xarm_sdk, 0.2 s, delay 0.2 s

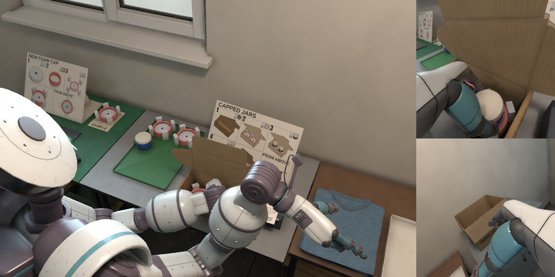R 513 -535 531, 65 -49 -58, -61 -79 0, 83, tips 21 -14 152, 22 125 154, 8 54 93. L 686 -21 84, 37 -14 -92, -36 -93 0, 50, tips 22 -11 154, 21 -106 155, 9 -56 79. Base. Camera -129 -640 1376, 56 48 -68, 63 -77 -2
right.set_servo_cartesian([513.2, -534.7, 530.9, -179.7, -54.8, -37.6])
right.set_gripper_position(595)
right.move_thumb(21.4, -13.8, 151.8)
right.move_index(21.9, 125.5, 154.1)
right.move_middle(8.3, 54.3, 93.1)
left.set_servo_cartesian([686.1, -20.5, 83.8, -179.7, -23.1, -21.0])
left.set_gripper_position(356)
left.move_thumb(22.4, -10.6, 153.8)
left.move_index(21.2, -105.8, 154.9)
left.move_middle(8.9, -55.7, 78.9)
base.move(0.0, 0.0, 0.0)

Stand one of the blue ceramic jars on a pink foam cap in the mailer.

right.set_servo_cartesian([513.2, -534.7, 530.8, -179.8, -54.8, -37.6])
right.set_gripper_position(598)
right.move_thumb(21.2, -13.5, 151.9)
right.move_index(21.7, 129.5, 152.5)
right.move_middle(8.2, 54.3, 93.3)
left.set_servo_cartesian([688.3, -19.2, 84.6, -179.7, -23.1, -21.0])
left.set_gripper_position(255)
left.move_thumb(22.4, -14.6, 153.8)
left.move_index(21.2, -101.9, 154.9)
left.move_middle(8.9, -55.8, 79.0)
base.move(0.1, 0.1, 0.0)
